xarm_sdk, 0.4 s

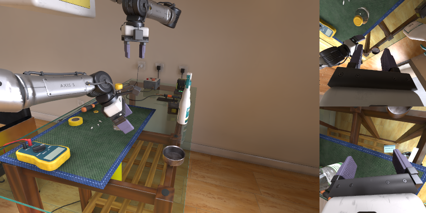R 329 -70 122, 45 34 -82, 43 -89 -13, 94. L 301 67 348, 0 0 -100, 78 62 0, 48. Base. Camera 556 -590 421, -18 90 -38, 97 23 8
right.set_servo_cartesian([328.6, -69.6, 122.3, -171.2, -33.4, 20.9])
right.set_gripper_position(850)
left.set_servo_cartesian([300.7, 67.3, 348.0, 179.8, 0.0, 128.5])
left.set_gripper_position(437)
base.move(0.0, 0.0, 0.0)

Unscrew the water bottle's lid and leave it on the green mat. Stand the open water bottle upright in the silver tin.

right.set_servo_cartesian([252.6, -64.7, 134.3, -170.9, -46.4, 29.5])
left.set_servo_cartesian([241.7, 54.8, 286.3, 180.0, -0.2, 114.5])
base.move(-0.2, 0.0, 0.0)
